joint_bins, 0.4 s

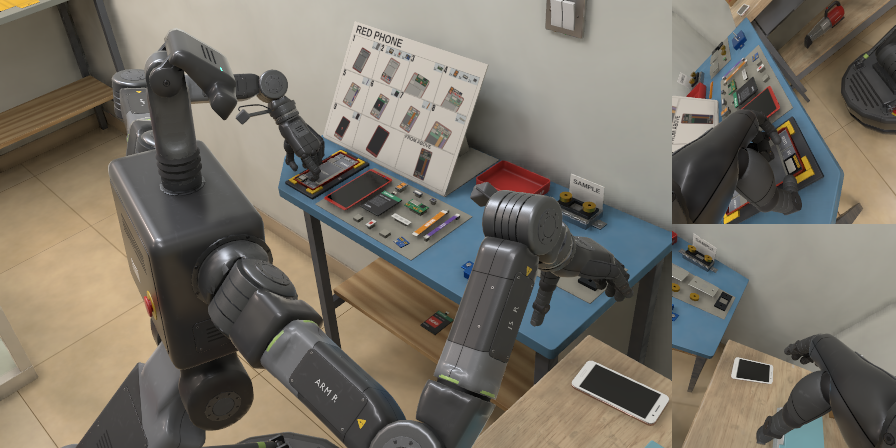R joints 52 77 -9 112 78 -94 23, 429 -424 248, 0 0 -100, 100 0 0, 96, tips 15 -12 123, 21 106 124, 4 106 125, -13 107 122, -28 104 102. L joints 72 87 -78 98 120 -66 -75, 377 418 20, -2 6 -100, -25 97 6, 29, tips 16 -17 109, 16 -77 110, 6 -44 74, -10 -41 63, -22 -40 57. Torso joints 224. Base. Camera -128 -988 993, 30 74 -60, 88 -45 -12

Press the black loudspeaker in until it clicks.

128 128 128 128 128 128 128 255 128 128 128 128 128 128 128 128 128 128 128 128 128 128 128 124 127 129 135 138 140 130 106 128 129 130 128 126 130 128 128 129 128 128 129 128 129 129 128 128 128 128
